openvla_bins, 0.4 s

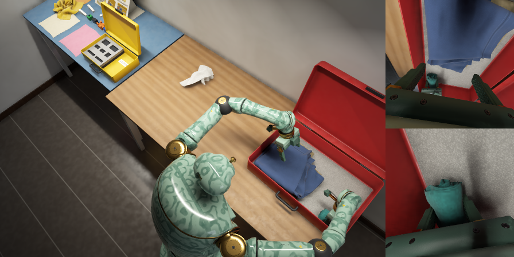R 649 437 1430, -7 64 77, 73 -49 47, 49. L 467 110 1430, 33 70 63, 73 -61 30, 99. Base. Camera 1533, -9 -51 -86

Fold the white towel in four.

129 126 127 127 128 128 168 128 128 128 128 128 128 228 128 128 128
